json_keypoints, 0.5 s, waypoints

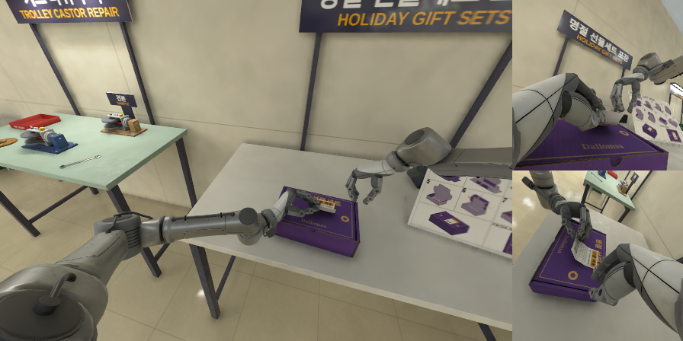R 730 -90 947, -11 -6 -99, 23 97 -8, 16, tips 16 34 134, 25 66 135, 6 67 135, -11 67 132. L 658 44 926, 41 -87 -28, -76 -15 -64, 0, tips 17 -43 134, 25 -57 135, 7 -55 135, -11 -55 131. Base. Head 23 34. Camera 138 34 1403, 76 32 -57, 39 -92 0
{"right": {"points": [743.2, -82.8, 1065.6, 725.7, -107.1, 948.0, 734.1, -72.0, 945.1], "thumb": [15.8, 34.0, 134.0], "index": [24.6, 66.3, 134.9], "middle": [6.1, 66.5, 135.5], "ring": [-11.4, 66.9, 131.6]}, "left": {"points": [608.4, 148.2, 959.9, 650.6, 42.9, 919.6, 665.7, 46.0, 932.4], "thumb": [17.3, -42.8, 133.6], "index": [24.6, -57.4, 134.7], "middle": [6.8, -54.5, 134.9], "ring": [-10.8, -55.1, 130.7]}, "base": [0.0, 0.0, 0.000], "head": [0.401, 0.600]}

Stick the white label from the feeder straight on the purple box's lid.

{"right": {"points": [727.9, -0.8, 1039.2, 713.3, -24.6, 921.1, 724.8, 10.1, 918.3], "thumb": [16.0, 34.0, 134.0], "ring": [-11.5, 67.3, 131.6]}, "left": {"points": [608.6, 149.2, 959.8, 650.8, 43.9, 919.6, 665.9, 46.9, 932.3], "thumb": [14.3, -48.7, 131.6], "index": [24.7, -54.4, 134.2], "middle": [6.2, -51.6, 132.9], "ring": [-10.8, -55.2, 130.7]}, "base": [0.1, -0.2, 0.000]}
